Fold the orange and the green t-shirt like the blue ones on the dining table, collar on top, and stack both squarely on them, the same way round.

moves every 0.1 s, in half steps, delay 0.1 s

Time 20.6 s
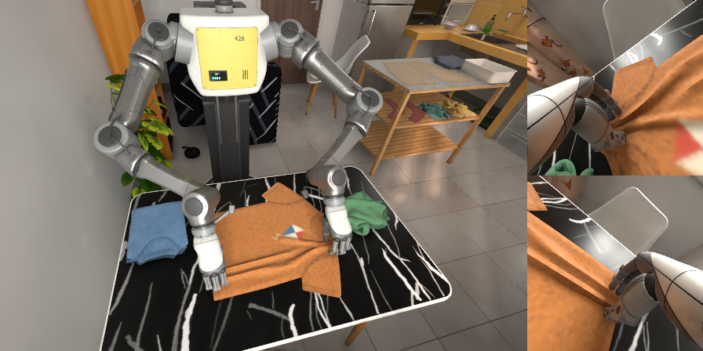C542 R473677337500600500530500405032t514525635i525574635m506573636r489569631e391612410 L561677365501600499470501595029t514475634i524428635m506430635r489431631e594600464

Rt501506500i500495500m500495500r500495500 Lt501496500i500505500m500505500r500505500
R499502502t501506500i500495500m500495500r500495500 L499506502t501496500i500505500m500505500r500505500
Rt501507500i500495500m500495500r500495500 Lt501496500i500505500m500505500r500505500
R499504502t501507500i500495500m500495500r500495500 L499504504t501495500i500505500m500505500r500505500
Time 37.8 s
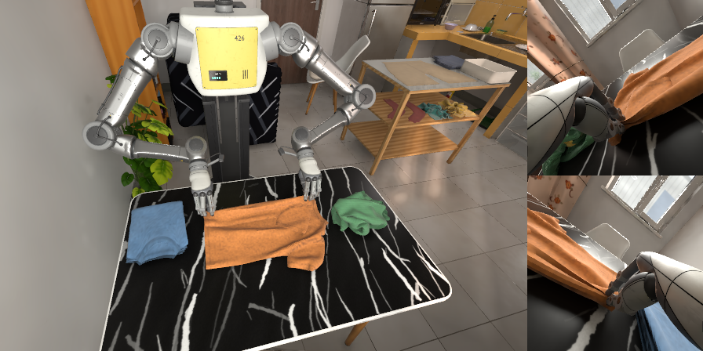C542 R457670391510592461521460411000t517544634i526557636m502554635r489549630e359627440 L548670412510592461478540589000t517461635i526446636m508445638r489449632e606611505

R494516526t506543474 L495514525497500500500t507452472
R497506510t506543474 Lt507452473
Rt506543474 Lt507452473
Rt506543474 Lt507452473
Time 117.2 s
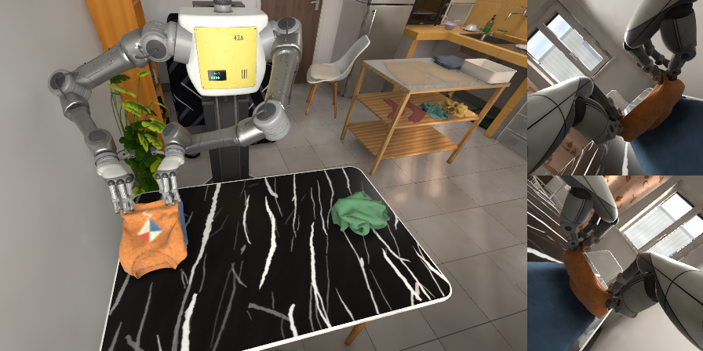C542 R400648375516582445564449443000t517541634i526556636m507558638r489551632e321601480 L431648383515582445501556583000t517460634i526446636m507445637r489449632e509600430

R490514518499502502500t506545474 L496512517t506457476e495530516
R492514519t506545474 L498512519t506457476e495528516
R493514518496500502500t506545474 L498512519t506457476e495526516
R493514518t506545474 L496514517t506457476e495526516
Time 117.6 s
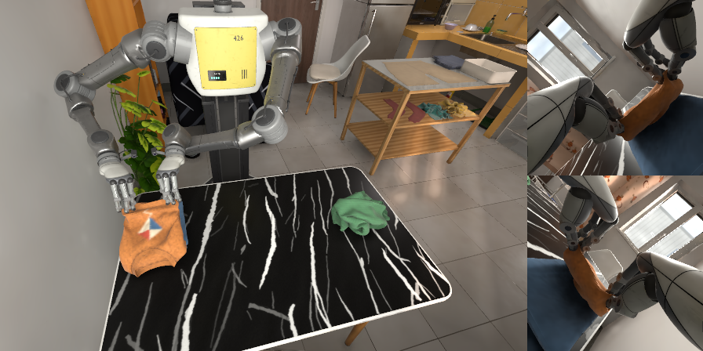C542 R399651378515582444564449442000t517541634i526556636m507558638r489551632e322604485 L429651386516581444501556583000t517460634i526446636m507445637r489449632e509606434

R493514518t506545474 L496514517t506457476e493528518
R492514516t506545474 L499512517t506457476e496526517
R492514516t506545474 L499512517497500500500t506457476e496524517
R492516519t506545474 L498512519t506457476e495526519
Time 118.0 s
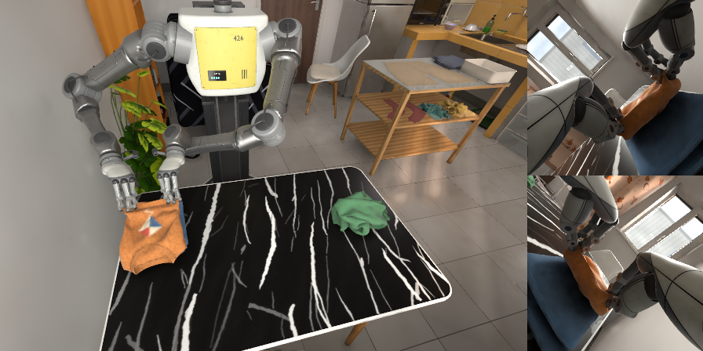C542 R398654381515581443564448443000t517541634i526556636m507558638r489551632e323608491 L428654389516581444501556583000t517460634i526446636m507445637r489449632e508612437

R492514519t506545474 L498512519t506457476e494526521
R492514519499500502500t506545474 L496512517t506457476e494524521
R490516518t506545474 L496514517498500499500t506457476e492524519
R492514516497500500500t506545474 L498514519t506457476e492524519
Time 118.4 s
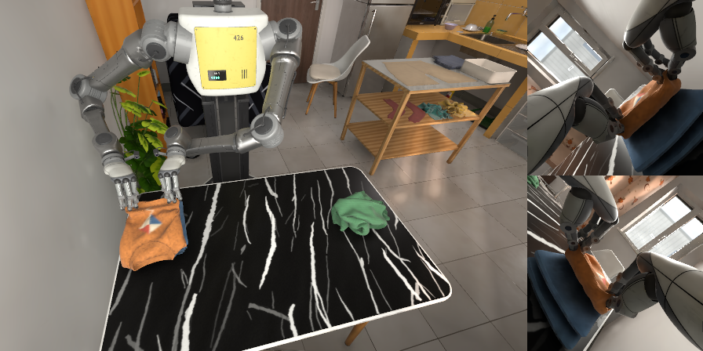C542 R397657385515581443564448443000t517541634i526556636m507558638r489551632e325611497 L427657393515581443501557582000t517460634i526446636m507445637r489449632e507617441

R493514518t506545474 L498514519497500500500t506457476e494524521
R492514519497502500500t506544474 L498512519497500500500t506457476e494522521
R492514519t506545474 L496512517t506457476e492522522
R492516519497500500500t506545475 L496514517498500499500t506457476e492522522
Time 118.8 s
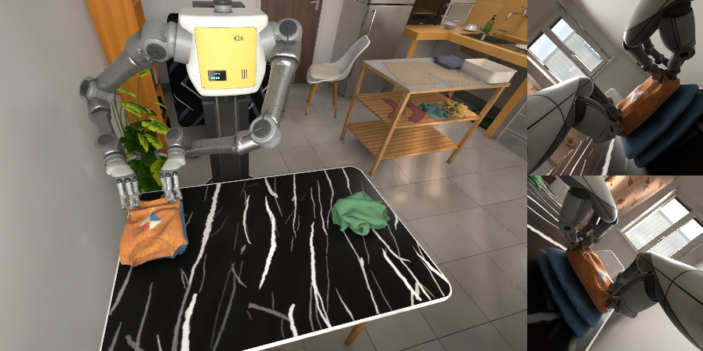C542 R396660388516580442564447444000t517541634i526556636m507558638r489551632e329616504 L426660397516580442501559581000t517460634i526446636m507445637r489449632e506622446

R493516518t506544474 L498514519496500499500t506457476e492522522
R493512515499500502500t506544474 L500508513t506457476e495516516
Rt506545474 Lt506457476
Rt506545474 Lt506457476
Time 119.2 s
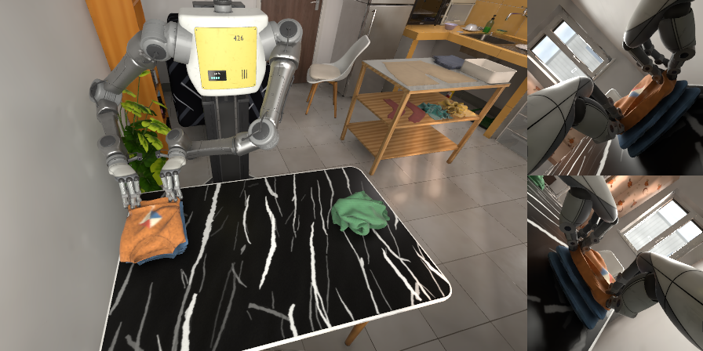C542 R395663392516579440563446445000t517541634i526556636m507558638r489551632e333620509 L425663400516579440501560580000t517460634i526446636m507445637r489449632e505626450

Rt506545474 L502500501t506457476
Rt506545474 Lt506457476
Rt506545474 Lt506457476
R497502503t506545474 L502500504t506457476
R498504506t506545474 L503500505t506457476e502510510
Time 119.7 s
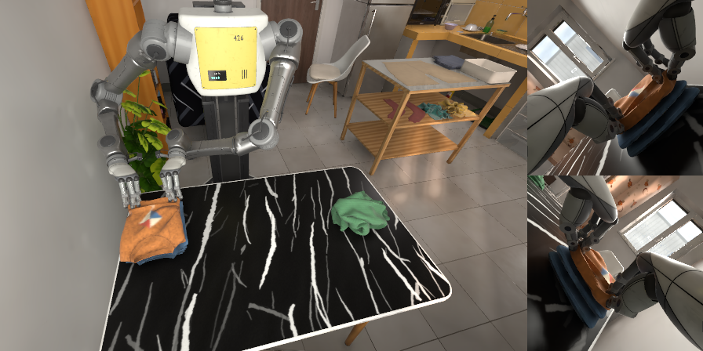C542 R394663392516579440563446445000t517541634i526556636m507558638r489551632e333620510 L425663400516579440501560580000t517460634i526446636m507445637r489449632e504627450

R498504509t506545474 L502502507t506457476e503516515
R498504509t506545474 L501502508t506457476e500514516
R496504507t506545474 L502500507501500498500t506457476e501510511
Rt506545474 Lt506457476
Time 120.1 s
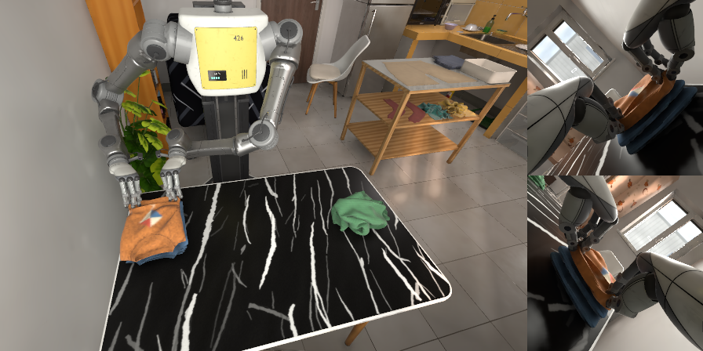C542 R394663393516579440563445445000t517541634i526556636m507558638r489551632e333621511 L425663401516579440501560580000t517460634i526446636m507445637r489449632e504629453

Rt506545474 Lt506457476
Rt506545474 Lt506457476
R502498501500500500500t506545474 L502498501t506457476
Rt506545474 Lt506457476
Rt506544474 Lt506457476
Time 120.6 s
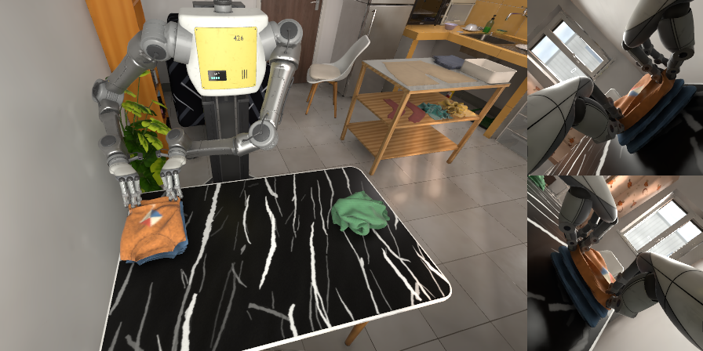C542 R395663393516578440563445445000t517541634i526556636m507558638r489551632e334621511 L425663401517579441502560580000t517460634i526446636m507445637r489449632e504630453

Rt506544474 Lt506457476
Rt506545474 Lt506457476
Rt506545474 Lt506457476
R502498501500500500500t506544474 L502498501t506457476
Rt506544474 Lt506457476
Rt506544474 Lt506457476
Rt506544475 Lt506457476
Rt506543476i491471485m498480489r500501500 Lt506458477i492527486
Rt504531485i495482491m499488492r500506500 Lt503470486i495516492m498509494r500494500
Rt500507496i498502499m500504497r500511500 Lt500493497i499497498m499494497r500484501
